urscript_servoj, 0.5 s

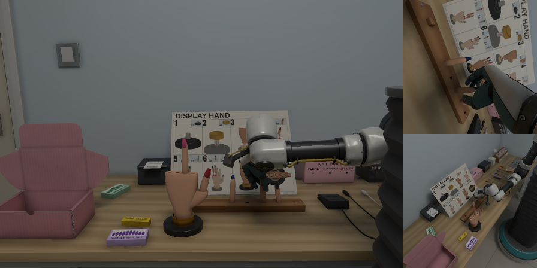R joints -3 12 88 -33 -86 53, 320 -430 75, -38 -23 -90, 52 -86 0, 24, tips 15 27 124, 24 66 126, 6 66 125, -9 40 66, -22 39 59. Torso joints 459. Base. Camera 362 423 387, 15 -97 -18, -99 -15 -2
servoj([-0.0452, 0.2063, 1.5431, -0.5686, -1.5051, 0.9254])
rq_move(191)
set_thumb([0.015, 0.027, 0.124])
set_index([0.024, 0.066, 0.126])
set_middle([0.006, 0.066, 0.125])
set_ring([-0.009, 0.040, 0.066])
set_little([-0.022, 0.039, 0.059])
set_torso([0.459])
set_base([0.000, 0.000, 0.0000])

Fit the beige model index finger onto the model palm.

rq_move(245)
set_thumb([0.015, 0.036, 0.125])
set_index([0.024, 0.054, 0.126])
set_middle([0.006, 0.056, 0.126])
set_ring([-0.009, 0.040, 0.065])
